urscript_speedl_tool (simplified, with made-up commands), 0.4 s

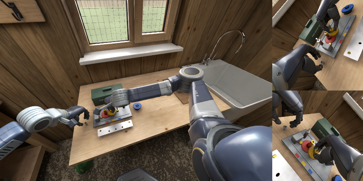R -152 498 346, -4 100 1, -63 -3 78, 8, tips 16 34 124, 24 58 125, 6 57 124, -10 43 56, -22 42 51. L -297 498 273, 0 100 0, -23 0 -97, 25, tips 15 -26 125, 24 -67 125, 7 -67 125, -10 -40 66, -21 -39 60. Base. Head -18 43. Camera 543, 0 69 72, 100 0 0

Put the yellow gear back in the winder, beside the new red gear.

right: speedl(in_tool([0.000, 0.000, 0.000, 0.00, 0.00, 0.00]), a=5)
right: rq_move(255)
right: set_thumb([0.000, 0.000, 0.000])
right: set_index([0.000, 0.000, 0.000])
right: set_middle([0.000, 0.000, 0.000])
right: set_ring([0.000, 0.000, 0.000])
right: set_little([0.000, 0.000, 0.000])
left: speedl(in_tool([-0.002, 0.002, 0.039, 0.00, 0.00, 0.00]), a=5)
left: rq_move(188)
left: set_thumb([0.000, 0.000, 0.000])
left: set_index([0.000, 0.000, 0.000])
left: set_middle([0.000, 0.000, 0.000])
left: set_ring([0.000, 0.000, 0.000])
left: set_little([0.000, 0.000, 0.000])
set_base([0.000, 0.000, 0.000])
set_head([0.00, 0.00])
